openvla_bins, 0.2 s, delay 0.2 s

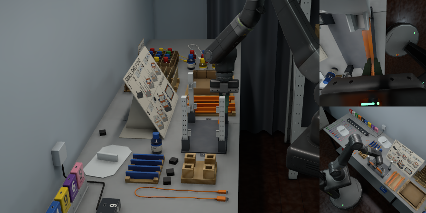R 255 13 1874, 1 97 23, 98 3 -18, 7. Base. Camera 936, -5 -91 -42

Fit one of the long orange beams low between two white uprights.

129 135 131 128 128 128 0 128 128 128
